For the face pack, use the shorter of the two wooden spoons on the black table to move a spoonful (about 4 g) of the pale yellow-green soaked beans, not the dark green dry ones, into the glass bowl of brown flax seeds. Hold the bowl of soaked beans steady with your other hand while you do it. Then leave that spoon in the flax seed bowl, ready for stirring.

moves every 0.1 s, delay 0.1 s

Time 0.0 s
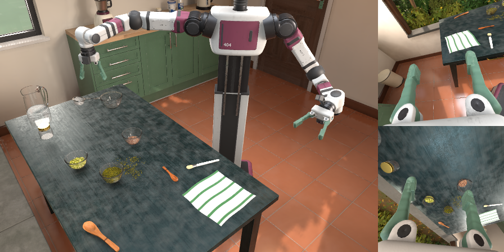C535 R378665591500600500600500490100e431602623 L618684505430536438434500575100e654661598

hold
R500501500 L500501500
R500505500e500505500 L500505500e500505500
R500511500e500510500 L500511500e500511500
R500515500e500515500 L500515500e501516500
R500519500e500519500 L500519500e500519500
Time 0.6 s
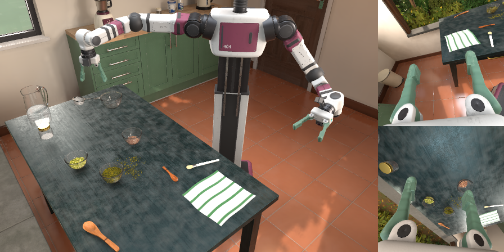C535 R378669591500600500600500490100e431607623 L618688505430536438434500575100e654666598

R500524500e500523500 L500524500e498521500
R500525500e500524500 L500525500e497522500
R500522500e500522500 L500522500e499521500
R500520500e500520500 L500520500e501520500
R500519500e500520500 L500519500e501520500
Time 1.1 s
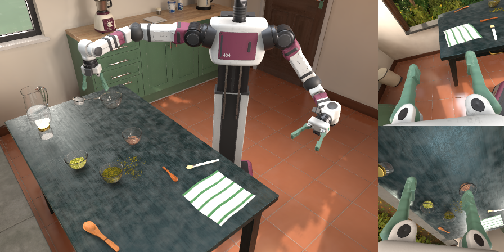C535 R378682591500600500600500490100e431619623 L618701505430536438434500575100e653677598

R500520500e500520500 L501520500e500520500
R500519500e500519500 L501520500e500519500
R500518500e500518500 L500518500e500519500
R500519500e500520500 L500519500e500520500
R500521500e500521500 L500521500e500521500
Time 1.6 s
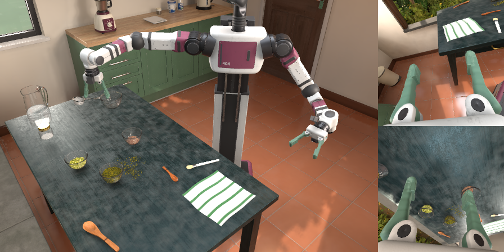C535 R378692591500600500600500490100e431630623 L618712505430536438434500575100e653688598

R500520500e500520500 L500520500e500521500
R500520500e500520500 L500520500e500520500
R500520500e500520500 L500520500e500520500
R500520500e500520500 L500520500e500520500
R500519500e500519500 L500520500e500520500
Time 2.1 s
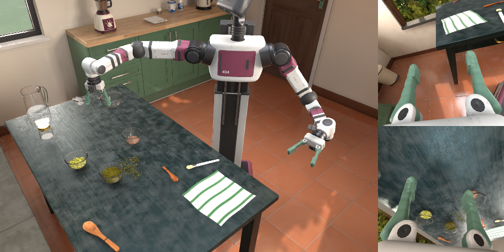C535 R378703591500600500600500490100e431639623 L618722505430536438434500575100e653697598

R500520500e500520500 L500520500e500520500
R500520500e500519500 L500519500e500520500
R500520500e500519500 L500519500e501520500
R500520500e500520500 L500520501e501520500
R500518500e500518500 L500519501e501520501
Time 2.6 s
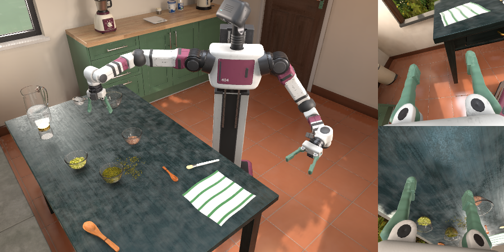C535 R378714591500600500600500490100e431650623 L618733505430536438434500575100e653708598

R500514500e500515500 L501515500e503518500
R500509500e500509500 L501509500e503512500
L500504500e501505500
hold
hold
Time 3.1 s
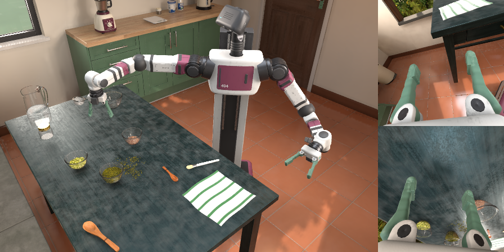C535 R378719591500600500600500490100e431657623 L618739505430536438434500575100e654716598

hold
hold
R500500496499505501500
R500500491497511501494
R500499485495518501500
R499499480493523502489
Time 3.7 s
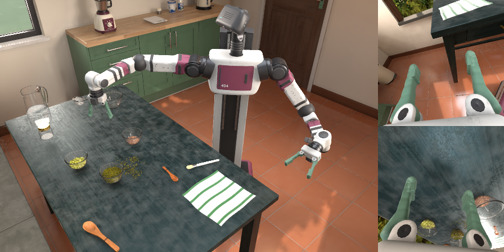C535 R378719588499600497598500479100e431657623 L618739505430536438434500575100e654716598

R499499477493527502500
R499499476492529501489
R499500475491529501500
R498499475490529500494
R498499475489529499500
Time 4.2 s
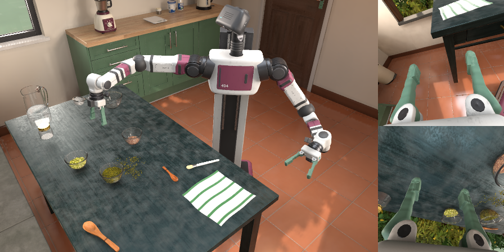C535 R378718574491598483570494429079e431658622 L618739505430536438434500575100e654716598

R499499475489529498494
R499499475489529497500
R499499475488529496494
R498498475488528496500
R499499476488527495494
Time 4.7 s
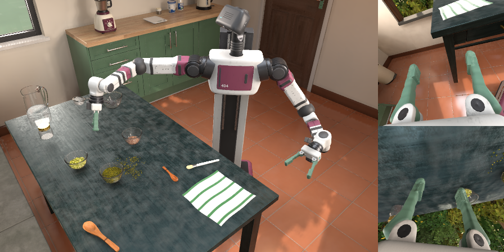C535 R378718562485595471527476407069e431661621 L618739505430536438434500575100e654716598

R499498475487527494500
R499499475486527493494
R498499475486526492500
R499499476486526491495
R499498476485526491500
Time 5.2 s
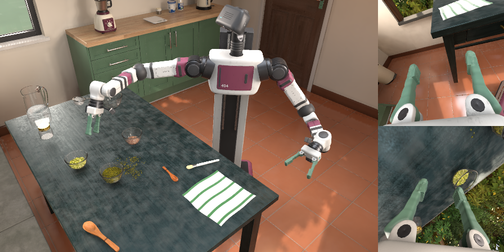C535 R377717548480588457475454415057e431667617 L618739505430536438434500575100e654716598

R499498476485525490494
R499498475484524489500
R499498475484524488494
R499498476484523487500
R499498475484522487494
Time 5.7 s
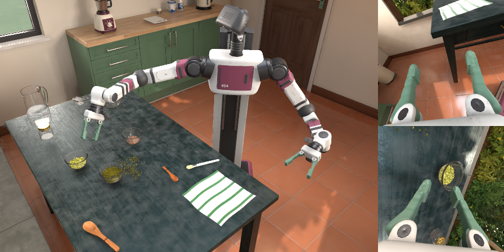C535 R377716533475578443428446457044e433675611 L618739505430536438434500575100e654716598

R499498475484521486500
R499498476483521485494
R499498477484519485500
R499499479485517487500
R499499484488514490500
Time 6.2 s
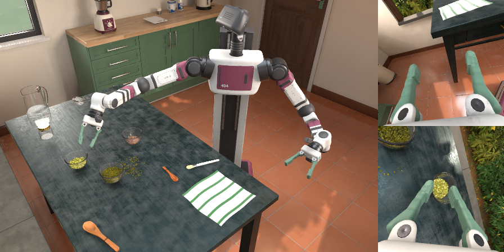C535 R377715521473569432408462498033e435680604 L618739505430536438434500575100e654716598

R499499490492509493500
R500499494496504496500
hold
hold
hold
R500504500500500500497
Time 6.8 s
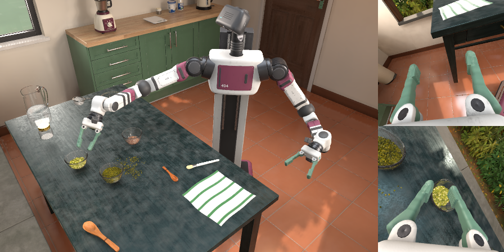C535 R377715517472564429405472512033e436683601 L618739505430536438434500575100e654716598

R500510499500501500495
R500516498
R500519497
R500520497
R500521497500500501497
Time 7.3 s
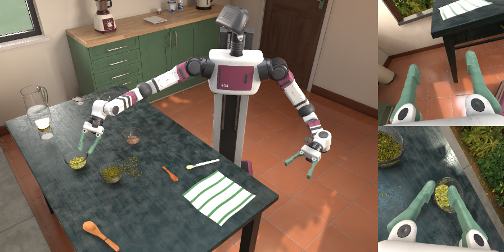C535 R377722516471564429405472513028e439687598 L618739505430536438434500575100e654716598

R499518497
R499514498
R499511499
R499507499
R500503499
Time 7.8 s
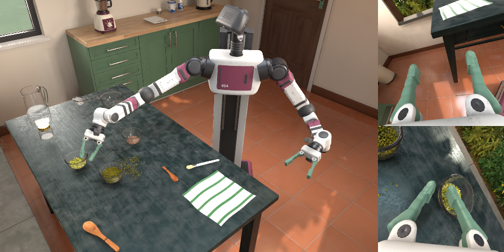C535 R377730515471564429405471513025e441689594 L618739505430536438434500575100e654716598

hold
hold
R500500500500500500475
hold
hold
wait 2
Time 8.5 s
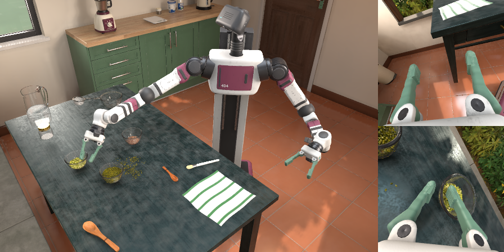C535 R377731515471564429405471513024e441689593 L618739505430536438434500575100e654716598

hold
hold
hold
hold
hold
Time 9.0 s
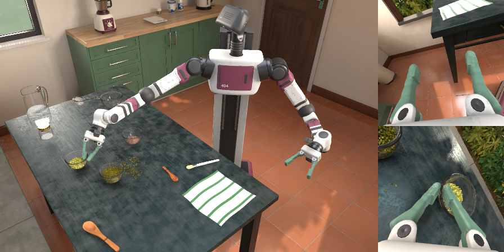C535 R377731515471564429405471513003e441689593 L618739505430536438434500575100e654716598

hold
R500496500
R500492501
R500489501
R500488500
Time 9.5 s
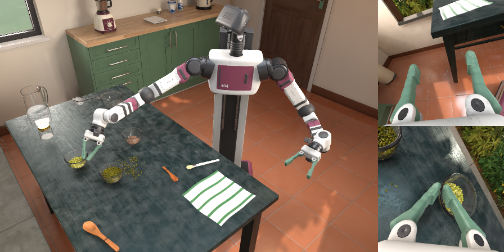C535 R377729515471564429405471513003e441688594 L618739505430536438434500575100e654716598

R500488500
R500490500
R501494500
hold
hold
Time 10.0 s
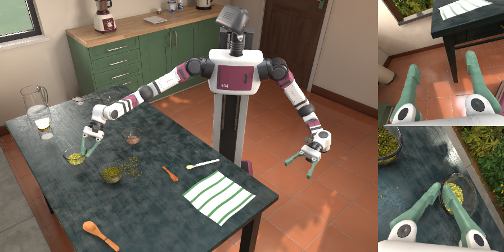C535 R377725515471564429405471513003e440687595 L618739505430536438434500575100e654716598

hold
R508496500499497500500
R518492500500493500500
R530488500500489501500
R540484499500486500500
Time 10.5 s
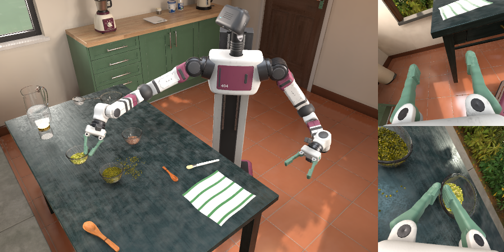C535 R382723515475564427404471507003e439687599 L618739505430536438434500575100e654716598

R547483498500484500500
R550483498501482500500
R552485498501481499500
R552485499501481499500
R552486499500481499500
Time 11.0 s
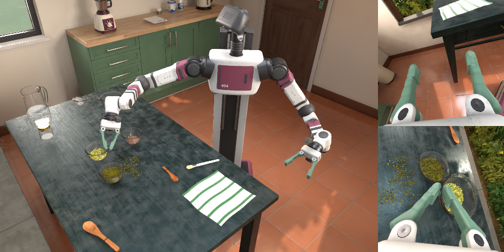C535 R408714514499565424407471477003e434682613 L618739505430536438434500575100e654716598

R552488499500481500500
R553490499501481500500
R553492499501481500500
R553494499500481500500
R553497499500481499500
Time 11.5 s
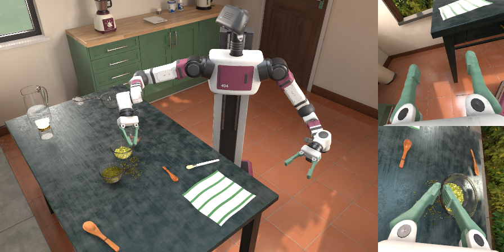C535 R439709515527566430422472444003e433677615 L618739505430536438434500575100e654716598

R552499499500482499500
R552501499500482500500
R553504499500481500500
R553506500501481500500
R551508500501482500500
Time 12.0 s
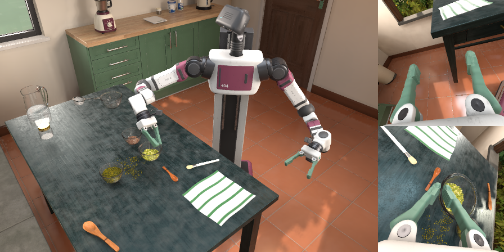C535 R465711515547566442443473422003e436686609 L618739505430536438434500575100e654716598

R551510500500482500500
R550512500500482499500
R549513500500482499500
R549514500500482500500
R548515501501483500500
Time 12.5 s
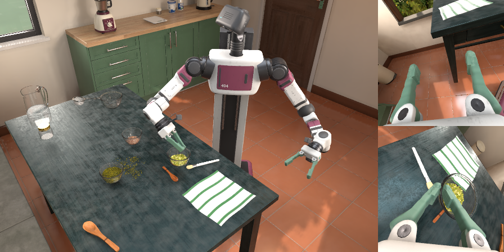C535 R492717516565566462472474408003e451705595 L618739505430536438434500575100e654716598

R544516501501485500500
R537517500500487500500
R526516500500491500500
R515515501500494500500
R506513501
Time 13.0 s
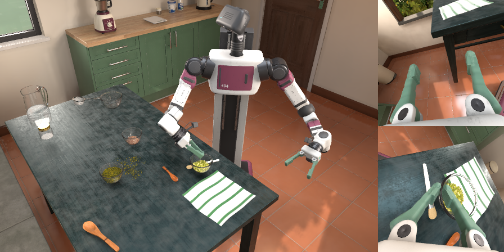C535 R513727516572567480496475403003e475718584 L618739505430536438434500575100e654716598

R501510501
R499506501
R500504500499500500519
hold
hold
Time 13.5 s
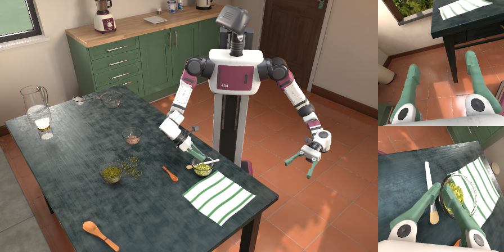C535 R513731517572566480497475403003e476719585 L618739505430536438434500575100e654716598

hold
hold
hold
hold
hold
